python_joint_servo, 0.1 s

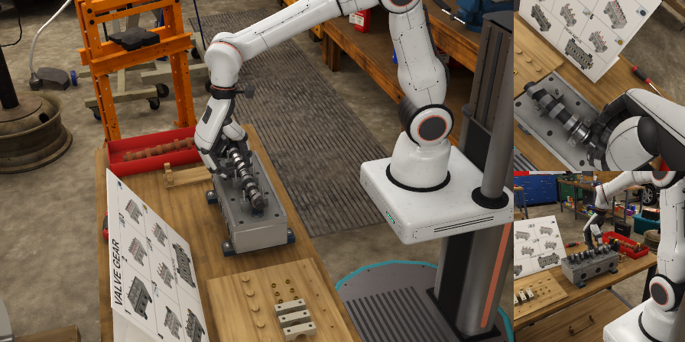R joints 10 10 104 -10 68 -40, 543 -43 141, -46 0 -89, 88 15 -45, 19, tips 21 46 176, 34 90 178, 9 83 178, -14 61 79, -31 60 72. Torso joints 472. Base. Camera 758 1172 958, -17 -81 -56, -97 24 -5
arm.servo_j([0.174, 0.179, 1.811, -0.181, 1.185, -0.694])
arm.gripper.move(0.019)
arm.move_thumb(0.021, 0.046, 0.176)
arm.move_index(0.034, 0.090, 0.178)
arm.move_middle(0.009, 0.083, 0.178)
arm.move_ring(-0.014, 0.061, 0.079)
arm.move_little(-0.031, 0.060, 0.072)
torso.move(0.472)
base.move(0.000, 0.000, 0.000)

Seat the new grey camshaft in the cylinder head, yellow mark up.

arm.servo_j([0.172, 0.182, 1.801, -0.190, 1.197, -0.694])
arm.gripper.move(0.020)
arm.move_thumb(0.021, 0.045, 0.176)
arm.move_index(0.034, 0.091, 0.178)
arm.move_middle(0.009, 0.084, 0.178)
arm.move_ring(-0.015, 0.060, 0.079)
